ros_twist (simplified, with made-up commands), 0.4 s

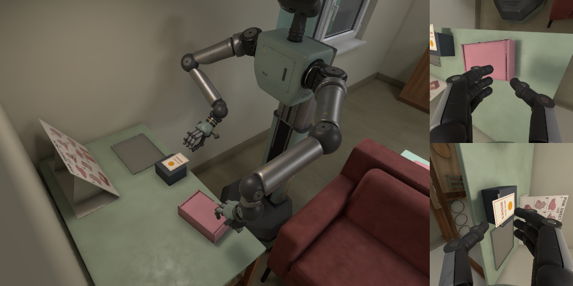R 497 -113 906, 81 13 -58, 57 8 82, 44, tips 0 -32 145, 23 31 147, 0 30 147, -23 31 147. L 612 343 946, -8 -46 -88, -14 88 -45, 31, tips 0 25 145, 23 -23 146, 0 -23 146, -23 -23 146. Base. Camera 1029 762 1824, -46 -60 -65, -82 56 7

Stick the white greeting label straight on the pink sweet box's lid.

right_twist: {linear: {x: 0.081, y: 0.002, z: -0.096}, angular: {x: 0.00, y: 0.00, z: 0.00}}
right_gripper: {position: 0.020}
right_thumb: {thumb_x: 0.000, thumb_y: 0.018, thumb_z: 0.000}
right_index: {index_x: 0.000, index_y: -0.019, index_z: 0.000}
right_middle: {middle_x: 0.000, middle_y: -0.021, middle_z: 0.000}
right_ring: {ring_x: 0.000, ring_y: -0.021, ring_z: 0.000}
left_twist: {linear: {x: 0.000, y: 0.000, z: 0.000}, angular: {x: 0.00, y: 0.00, z: 0.00}}
left_gripper: {position: 0.031}
left_thumb: {thumb_x: 0.000, thumb_y: 0.000, thumb_z: 0.000}
left_index: {index_x: 0.000, index_y: 0.000, index_z: 0.000}
left_middle: {middle_x: 0.000, middle_y: 0.000, middle_z: 0.000}
left_ring: {ring_x: 0.000, ring_y: 0.000, ring_z: 0.000}
cmd_vel: {linear: {x: 0.000, y: 0.000}, angular: {z: 0.000}}
